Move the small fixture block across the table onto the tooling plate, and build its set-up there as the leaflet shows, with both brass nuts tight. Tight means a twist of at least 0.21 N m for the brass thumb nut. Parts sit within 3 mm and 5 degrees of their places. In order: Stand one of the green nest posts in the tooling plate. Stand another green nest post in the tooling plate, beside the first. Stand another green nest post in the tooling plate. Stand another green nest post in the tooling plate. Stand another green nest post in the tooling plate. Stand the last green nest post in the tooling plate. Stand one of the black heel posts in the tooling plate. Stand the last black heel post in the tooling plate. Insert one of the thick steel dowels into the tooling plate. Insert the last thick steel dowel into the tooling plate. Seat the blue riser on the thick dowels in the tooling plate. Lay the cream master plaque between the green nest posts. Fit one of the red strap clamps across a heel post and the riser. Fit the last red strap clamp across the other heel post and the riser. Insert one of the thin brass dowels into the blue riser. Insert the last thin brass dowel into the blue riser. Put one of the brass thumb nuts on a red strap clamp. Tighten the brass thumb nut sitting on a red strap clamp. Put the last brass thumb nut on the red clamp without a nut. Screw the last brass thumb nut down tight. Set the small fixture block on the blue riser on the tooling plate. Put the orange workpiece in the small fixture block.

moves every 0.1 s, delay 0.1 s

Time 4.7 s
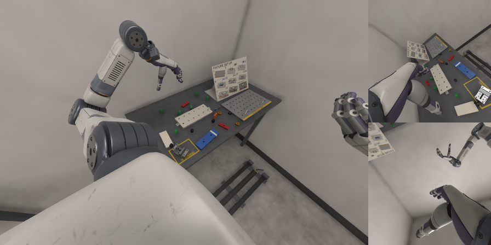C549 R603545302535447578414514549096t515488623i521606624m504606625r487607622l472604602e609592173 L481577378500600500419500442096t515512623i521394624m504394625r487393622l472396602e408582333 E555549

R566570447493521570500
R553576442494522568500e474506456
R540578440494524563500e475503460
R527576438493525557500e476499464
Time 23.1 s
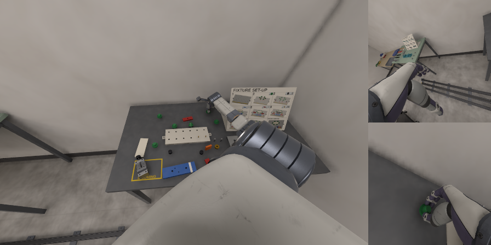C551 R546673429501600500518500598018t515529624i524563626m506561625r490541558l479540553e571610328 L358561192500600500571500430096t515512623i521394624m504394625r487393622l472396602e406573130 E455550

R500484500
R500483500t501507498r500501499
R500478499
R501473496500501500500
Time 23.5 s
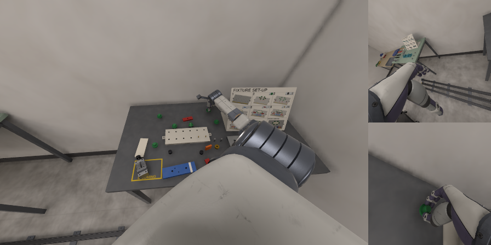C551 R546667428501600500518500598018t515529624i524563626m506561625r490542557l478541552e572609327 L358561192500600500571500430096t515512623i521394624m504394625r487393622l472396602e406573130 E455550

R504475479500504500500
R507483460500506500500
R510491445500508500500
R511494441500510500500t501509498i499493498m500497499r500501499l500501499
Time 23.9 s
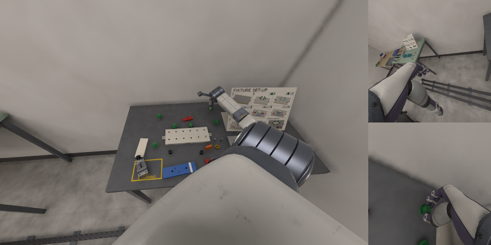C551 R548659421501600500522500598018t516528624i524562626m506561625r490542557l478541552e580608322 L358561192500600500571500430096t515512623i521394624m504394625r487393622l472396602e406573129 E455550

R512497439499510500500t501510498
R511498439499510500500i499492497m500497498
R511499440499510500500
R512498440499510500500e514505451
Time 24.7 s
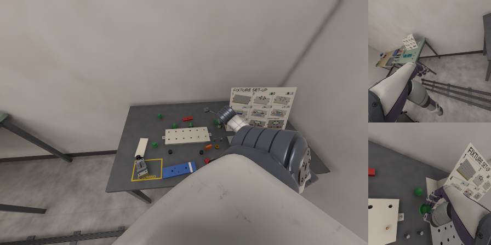C551 R556655375500600500546499589018t515529624i524562625m506561624r490543556l478542551e594613285 L358560192500600500571500430096t515512623i521394624m504394625r487393622l472396602e406573130 E455550

R527499445500514500500e504492443
R535499452500515500500e502489446
R545500464500516499500e501487454
R552500477499517499500e500489466
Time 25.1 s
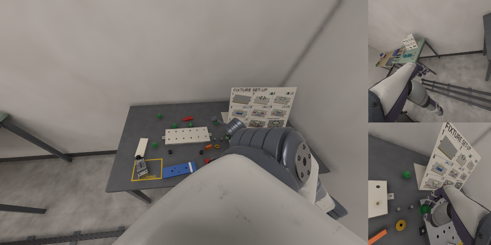C551 R566654354500600501562499579018t515529624i524562625m506561624r490543556l478542551e596610263 L358560192500600500571500430096t515512623i521394624m504394625r487393622l472396602e406573130 E455550

R557502492500516499500t501507498i498494498m500499500e502491482
R559503503500516499500e504494495
R559503513500514499500e506496507
R558502519500514499500m500498499e506499516
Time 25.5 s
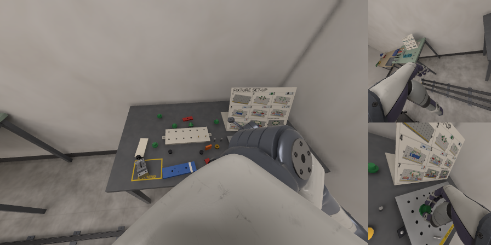C551 R585655348501600501575499566018t516529624i524563625m506561624r490543556l478542551e596606254 L358560192500600500571500430096t515512623i521394624m504394625r487393622l472396602e406573130 E455550

R556502523500513499500t501508499m500497499e507500522
R556502524501513499500t501509498i499494498e507501525
R556502524501512499500t501510497i499493498e507500527
R554503523501512499500t501510497m500496498e505500529
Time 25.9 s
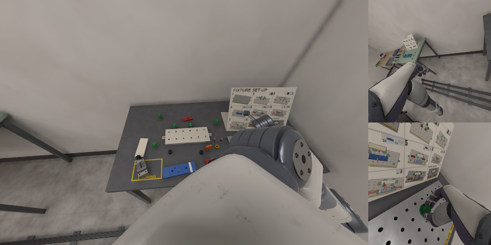C551 R610656357502600500588498548017t516529624i523562625m506561624r490543556l478542551e599606261 L358560192500600500571500430096t515512623i521394624m504394625r487393622l472396602e406573130 E455550

R548511520500511499500e503501528
R537520515500508499500e499504524
R522525509500505499500e496506515
R508522504e495506507
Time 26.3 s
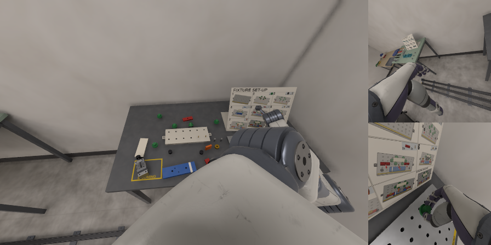C551 R628659364502600500593498536017t516529624i523561625m506561624r490543556l478542551e600606272 L358560192500600500571500430096t515512623i521394624m504394625r487393622l472396602e406573130 E455550

R500514501
hold
R499501499
hold
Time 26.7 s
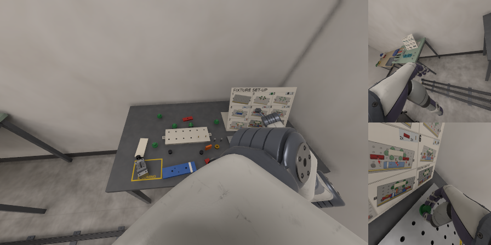C551 R631666366503600500594497534017t516529624i523561625m506561624r490543556l478542551e599608274 L358560192500600500571500430096t515512623i521394624m504394625r487393622l472396602e406573130 E455550

hold
hold
hold
R500501499501500500500
R500502499502500500500
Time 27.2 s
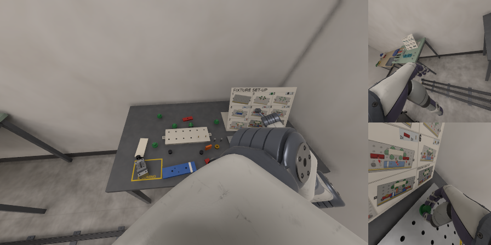C551 R631666366503600500594497534017t516529624i523561625m506561624r490543556l478542551e599608274 L358560192500600500571500430096t515512623i521394624m504394625r487393622l472396602e406573130 E455550

R500504499503500500500
R500505500
R500506499
R500505500
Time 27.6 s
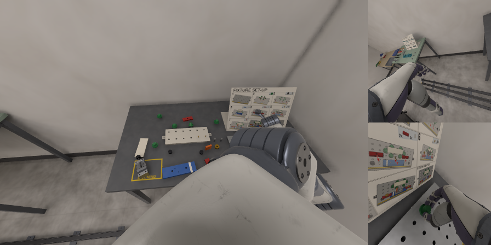C551 R631668365503600503594496534017t516529624i523561625m506561624r490543556l478542551e598609273 L358560192500600500571500430096t515512623i521394624m504394625r487393622l472396602e406573130 E455550

hold
R500502500
hold
hold
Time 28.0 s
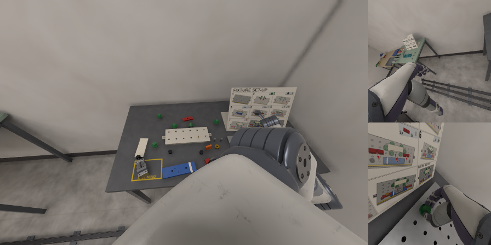C551 R631669365503600503594496534017t516529624i523561625m506561624r490543556l478542551e598609273 L358560192500600500571500430096t515512623i521394624m504394625r487393622l472396602e406573130 E455550

hold
R500502500
R500505500
R500507500
R500507500t501507499i499495499m500497499
R500505500t500502500i500498500m500499500
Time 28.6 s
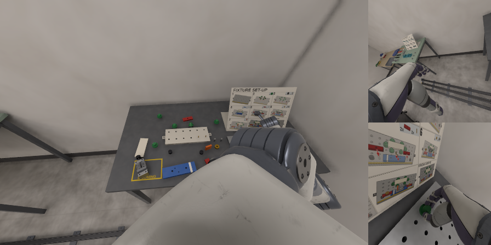C551 R631670365503600503594496534017t516529624i523561625m506561624r490543556l478542551e597610273 L358560192500600500571500430096t515512623i521394624m504394625r487393622l472396602e406573130 E455550

Rt500499500i500501500m500501500
Rt500497500i500504500m500503500
Rt500496500i500505500m500505500
Rt500496500i500504500
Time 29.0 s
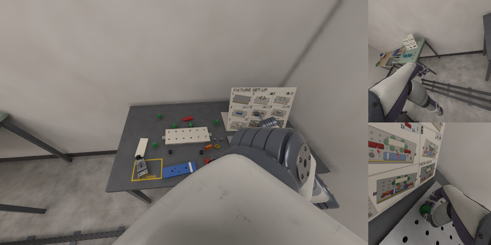C551 R631671365503600503594496534019t515528624i524562625m506562624r490543556l478542551e597610273 L358560192500600500571500430096t515512623i521394624m504394625r487393622l472396602e406573130 E455550

hold
Rt500497500
Rt500497500
hold
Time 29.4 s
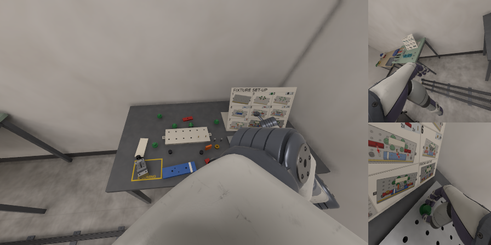C551 R631672365503600503594496534026t515525624i524567625m506566624r490543556l478542551e597610273 L358560192500600500571500430096t515512623i521394624m504394625r487393622l472396602e406573130 E455550

Rt501500500m500501500
Rt500502500
hold
hold
Rt500501500
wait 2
R500493500
R499485500t500496500i500506500m500506501r500499502l500499501
R492477501500498500500r500497503l501497503
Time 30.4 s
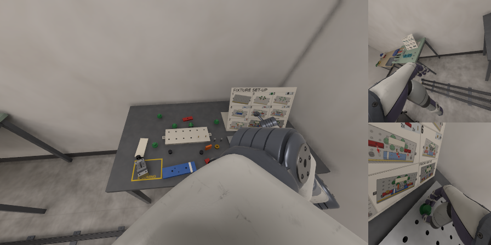C551 R631671365503600503594496534027t516524624i524567625m506567624r490543556l478542551e597610273 L358560192500600500571500430096t515512623i521394624m504394625r487393622l472396602e406573130 E455550

R481475502500496500500i500505500m500505501r500498506l500499504
R463482504500492500500r500499504l500499503e502497494
R449490505500489500500r500500503l501499505e499500495
R441496505499488500500r500500502e497503498
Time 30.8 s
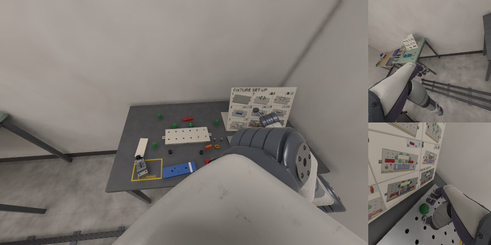C551 R624663366503600503592496538037t515521624i524573625m506573625r490540561l478540555e598609271 L358560192500600500571500430096t515512623i521394624m504394625r487393622l472396602e406573130 E455550

R440497506499488500500r500500502l501500504
R440497506499487500500r500500502l500500502
R440497506499487501500r500500502
R440497505499487501500r500500502e495506510
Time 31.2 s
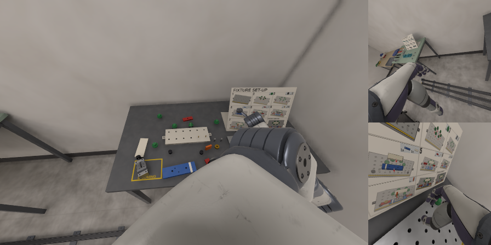C551 R604661368503600503586496551037t515520624i524573625m506573625r490540563l479539559e596611271 L358561192500600500571500430096t515512623i521394624m504394625r487393622l472396602e406573130 E455550

R440497506500487500500e495506514
R439497507500487500500r500500501e494507518
R439497509499487501500e491509522
R440497510499487501500e489509525
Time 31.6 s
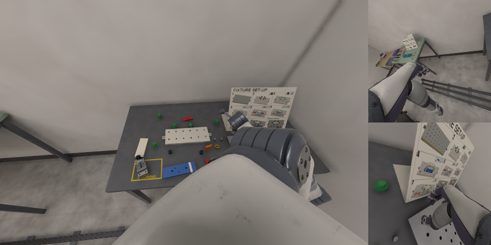C551 R577660370503600503574496567037t515520624i524573625m506573625r490540566l479539559e594613276 L358560192500600500571500430096t515512623i521394624m504394625r487393622l472396602e406573130 E455550

R441497511499487500500e487509528
R441498512499488500500e484510530
R441498514499488501500e481510533
R441499515499488501500e478510534
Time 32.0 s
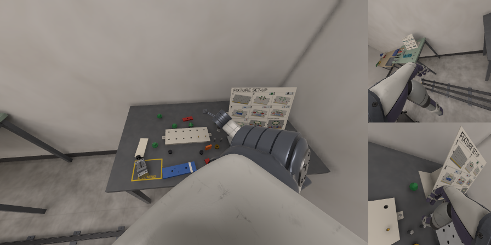C551 R554659374502600502561497579037t515520624i524573625m506573625r490540566l479539560e589617287 L358560192500600500571500430096t515512623i521394624m504394625r487393622l472396602e406573130 E455550

R442499516500488501500e476510534
R443499518500488500500e473509534
R443499519500488500500
R443499520499488501500
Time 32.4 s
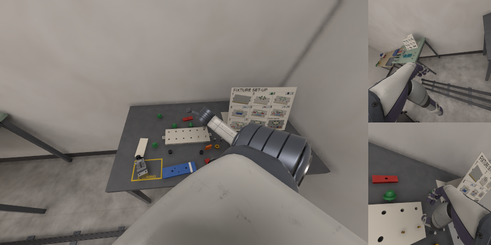C551 R531658380502600502548498588037t515520624i524573625m506573625r490540566l479539560e579621300 L358560192500600500571500429096t515512623i521394624m504394625r487393622l472396602e406573130 E455550

R444500521499488501500
R444499523500488501500
R444500524500488501500
R445500525500489501500e461498528
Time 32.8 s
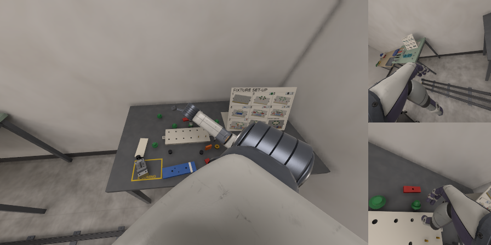C551 R509658388501600501533499594037t515520624i524573625m506573625r490540566l479539560e565624312 L358560192500600500571500430096t515512623i521394624m504394625r487393622l472396602e406573130 E455550

R445500525500489500500
R445500525500489500500
R445500525500488501500
R445500526500489501500
